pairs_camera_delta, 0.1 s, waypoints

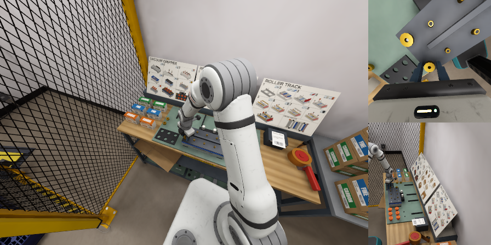R 10 96 806, 0 62 78, 60 63 -50, 35. Base. Camera 1573, 0 -62 -79

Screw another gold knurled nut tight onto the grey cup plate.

position x=+0 y=+0 z=+0 rotation rx=+0.0 ry=-10.5 rz=-13.3 | base forward=+1 left=+0 turn_left=+0.0
